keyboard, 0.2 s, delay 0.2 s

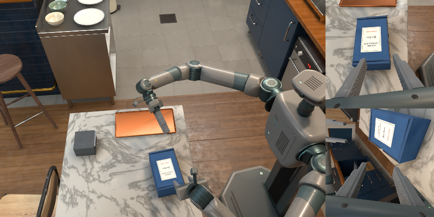R 7 1247 938, 44 55 -71, -13 82 56, 60. L 79 1247 652, -21 74 64, 95 0 32, 60. Base. Camera 1439, -1 75 66, 100 1 0

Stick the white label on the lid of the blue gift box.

esc
